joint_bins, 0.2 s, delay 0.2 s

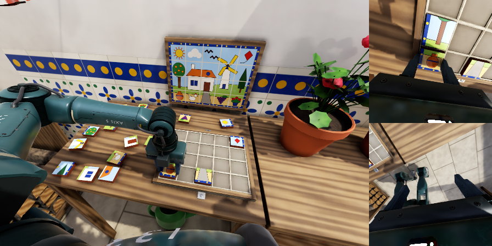R joints -9 117 32 129 -56 89 -132, 303 -286 1081, 0 0 -100, 0 -100 0, 110. L joints 77 53 -95 123 -105 82 83, 362 190 833, 1 0 -100, 20 -98 0, 51. Torso joints 362. Base. Head 22 41. Camera 107 31 1297, 70 28 -66, 37 -93 0

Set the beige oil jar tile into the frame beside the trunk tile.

128 128 128 128 128 128 128 255 128 128 128 128 128 128 128 142 128 128 128 128 128 128
